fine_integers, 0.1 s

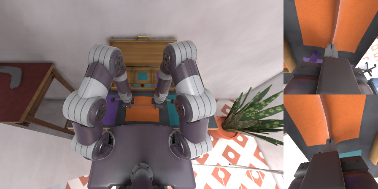R 330 -112 837, 0 0 -100, 100 -4 0, 2. L 336 96 835, 1 0 -100, -100 4 -1, 2. Base. Head 0 60. Camera 10 0 1576, 50 0 -87, 0 -100 0
32958,-11229,83663,-22677,-21739,-16,218,33593,9562,83494,-21762,22602,-143,192,0,0,0,-12,10455

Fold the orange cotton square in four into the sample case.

32951,-11131,87288,-22765,-21635,-6,501,33597,9551,87019,-21670,22705,61,0,-6,-3,-3,-21,10436
